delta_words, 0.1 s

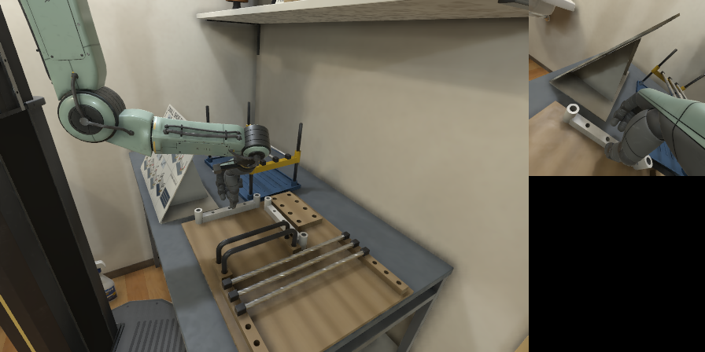R -89 457 706, 0 100 1, -49 -1 87, 34, tips 19 29 149, 30 82 150, 8 82 150, -13 49 80. Base. Camera 524, 2 46 89, 100 -5 0

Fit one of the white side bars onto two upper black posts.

R down 7 tipaway 0 close 9t501508498i500495499m500496499r500500497 B500500500
